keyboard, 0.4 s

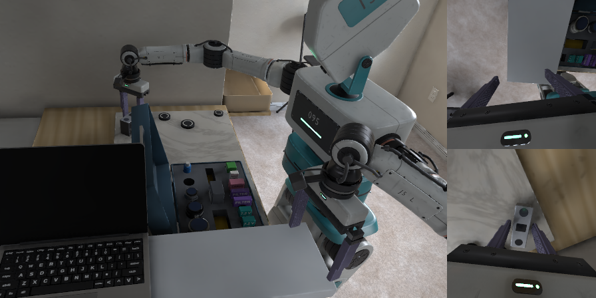R -275 825 1237, 0 100 0, -90 0 43, 58. L 245 602 485, 0 100 0, -41 0 91, 128. Base. Camera 1749, 6 61 79, 100 -10 0

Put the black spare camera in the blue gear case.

R> x40
